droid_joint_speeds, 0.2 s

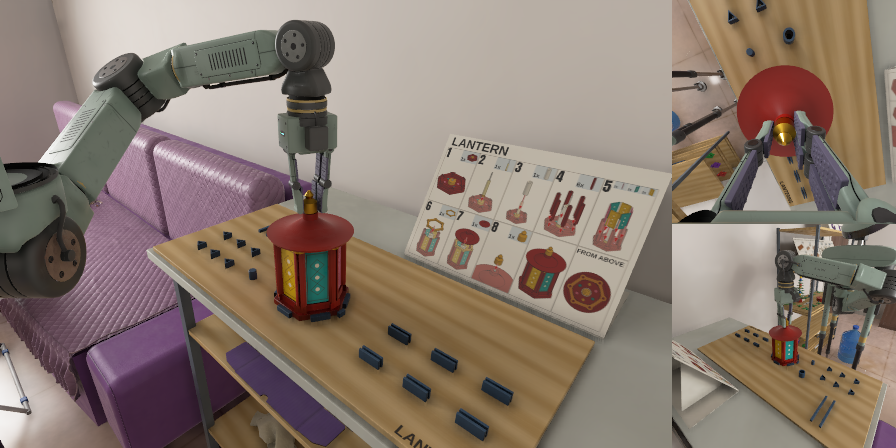R joints -41 116 70 108 58 99 -141, 607 -151 216, -1 0 -100, 92 -40 -1, 25. Torso joints 579. Base. Camera 147 -607 480, 69 59 -43, 65 -76 0

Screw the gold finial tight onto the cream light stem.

[0.07, -0.18, -0.11, 0.01, 0.14, 0.15, 0.90, 0.88, 0.000, 0.000, 0.000, 0.00]
